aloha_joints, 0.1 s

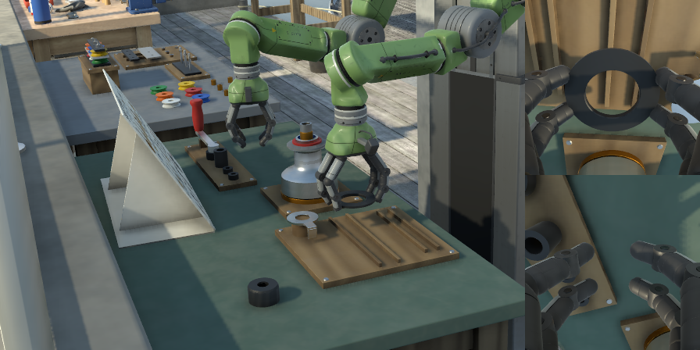R joints 11 -22 41 89 128 137 -26, 403 -260 78, 0 0 -100, -80 60 0, 30, tips 18 -23 146, 18 23 146, -18 23 146, -18 -22 146. L joints -4 -19 70 43 142 115 -51, 488 171 73, 1 0 -100, 96 -29 1, 69, tips 19 42 147, 18 -43 147, -18 -43 147, -18 43 147. Torso joints 809. Base. Camera 1526 1302 686, -56 -76 -34, -79 61 -7
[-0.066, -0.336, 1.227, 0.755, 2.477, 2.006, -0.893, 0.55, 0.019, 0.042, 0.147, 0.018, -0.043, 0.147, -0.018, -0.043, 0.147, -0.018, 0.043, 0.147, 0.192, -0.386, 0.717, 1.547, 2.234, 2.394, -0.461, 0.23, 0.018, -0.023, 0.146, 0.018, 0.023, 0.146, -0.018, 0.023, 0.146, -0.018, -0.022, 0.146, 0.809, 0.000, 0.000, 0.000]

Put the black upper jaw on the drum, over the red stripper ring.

[-0.156, -0.394, 1.353, 0.793, 2.382, 2.172, -0.836, 0.43, 0.019, 0.031, 0.146, 0.018, -0.025, 0.145, -0.018, -0.024, 0.145, -0.018, 0.024, 0.144, 0.192, -0.386, 0.716, 1.547, 2.234, 2.394, -0.460, 0.23, 0.018, -0.023, 0.146, 0.018, 0.023, 0.147, -0.018, 0.023, 0.146, -0.018, -0.023, 0.146, 0.809, 0.000, 0.000, 0.000]
